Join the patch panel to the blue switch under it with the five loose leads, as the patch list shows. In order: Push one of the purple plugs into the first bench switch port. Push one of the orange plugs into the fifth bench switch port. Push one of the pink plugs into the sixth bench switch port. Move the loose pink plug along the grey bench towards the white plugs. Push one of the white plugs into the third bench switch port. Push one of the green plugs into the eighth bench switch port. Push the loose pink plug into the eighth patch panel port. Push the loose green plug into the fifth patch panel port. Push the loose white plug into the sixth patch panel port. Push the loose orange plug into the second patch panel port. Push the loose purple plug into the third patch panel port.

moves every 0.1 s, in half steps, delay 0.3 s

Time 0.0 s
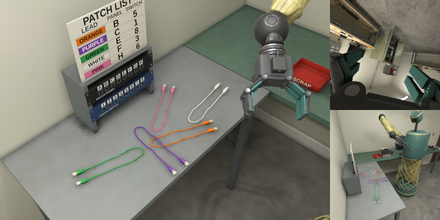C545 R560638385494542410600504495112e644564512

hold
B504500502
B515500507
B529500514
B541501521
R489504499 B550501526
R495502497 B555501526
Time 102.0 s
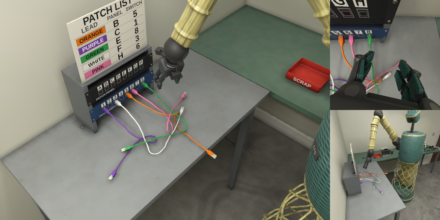C545 R498714510485590541593498537065e565557487

R537548524464552499500e535538625
R531552517463550495500e524548612
R522562510470542493500e498554577
R517572507484534495500e475556546
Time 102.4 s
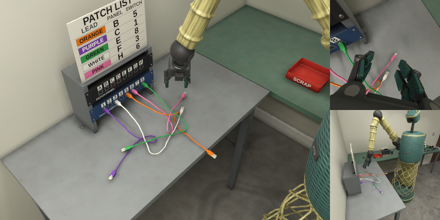C545 R508723516495593536600507497065e563560488

R515568506495522497500e467550521
R511554507e468536504
R508532504e479522499
Re491506497
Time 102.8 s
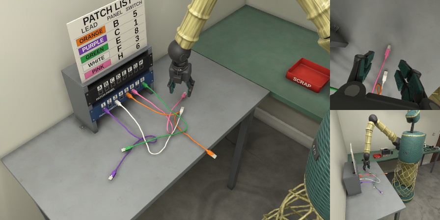C545 R513737519506598518595500467065e563571506

hold
R499498498
R499500498498500501460
R498502501496502501500
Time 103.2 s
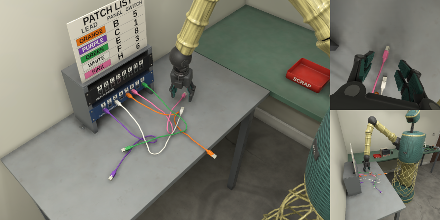C545 R514743520507598518594500466065e558576507

R496506501494504502500
R496510501492504503500
R496510501492504503500
R498510501
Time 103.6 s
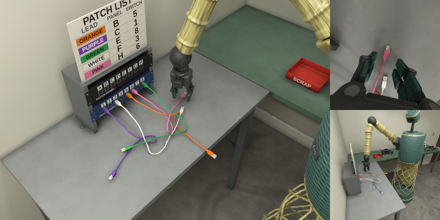C545 R513743520506598516594500465039e559577508

R500508500
R499508498
R499508498
R500510500
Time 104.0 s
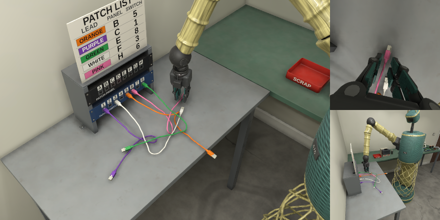C545 R513746520505599512593499463025e561580514

R500510500
R502510499
R501508497
R499508498
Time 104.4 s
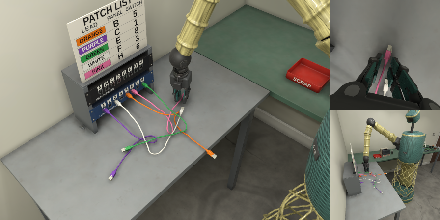C545 R513748520505599512593500463025e559581513

R500508500
R500510500
R500500500
hold
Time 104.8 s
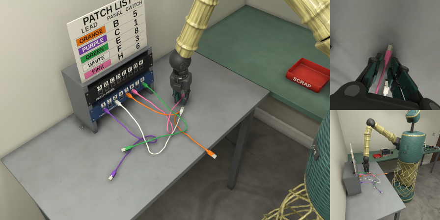C545 R513750520505599512593500463025e558583513

hold
hold
R501500497
hold
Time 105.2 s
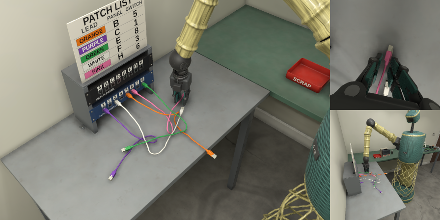C545 R513750520505599512593500463025e557583513

hold
R500496500
R500490500
R500490500
R501494497500500500486
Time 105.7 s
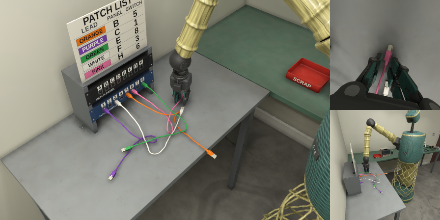C545 R513750520505599512593500463025e557583512

hold
hold
hold
hold
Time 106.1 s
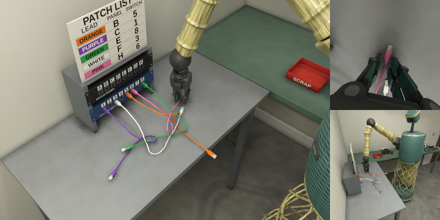C545 R513749520505599512593500463021e558582512

R500504500
R500512500
R500512500
R500506500498500501494
